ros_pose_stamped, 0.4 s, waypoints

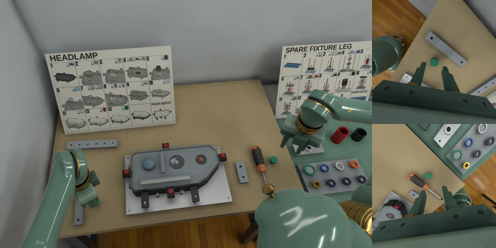R 398 -285 153, 1 -1 -100, -83 -56 0, 40. L 573 332 71, 0 1 -100, 100 7 0, 40. Base. Camera 184 248 902, 49 -30 -82, -48 -88 4
right_pose: {position: {x: 0.3975, y: -0.2846, z: 0.1525}, orientation: {x: 0.884, y: -0.468, z: 0.004, w: 0.001}}
right_gripper: {position: 0.0405}
left_pose: {position: {x: 0.5728, y: 0.3320, z: 0.0707}, orientation: {x: -0.683, y: -0.731, z: -0.002, w: 0.005}}
left_gripper: {position: 0.0402}
base: {forward: 0.0000, left: 0.0000, turn_left: 0.000}

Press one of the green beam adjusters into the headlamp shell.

right_pose: {position: {x: 0.4143, y: -0.2869, z: 0.1040}, orientation: {x: 0.646, y: -0.763, z: 0.005, w: -0.005}}
left_pose: {position: {x: 0.5736, y: 0.3324, z: 0.0639}, orientation: {x: -0.681, y: -0.733, z: -0.002, w: 0.005}}
base: {forward: -0.0001, left: 0.0000, turn_left: 0.000}
